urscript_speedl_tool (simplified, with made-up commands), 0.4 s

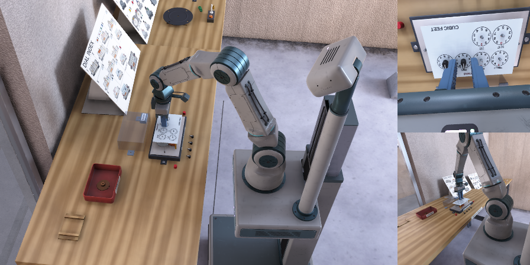R -112 1402 1284, 1 100 0, -8 0 -100, 23. Base. Camera 1489, 1 75 66, 100 -2 0

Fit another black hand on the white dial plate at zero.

speedl(in_tool([0.130, 0.001, -0.006, 0.00, 0.00, 0.01]), a=5)
rq_move(202)
set_base([0.000, 0.000, 0.000])
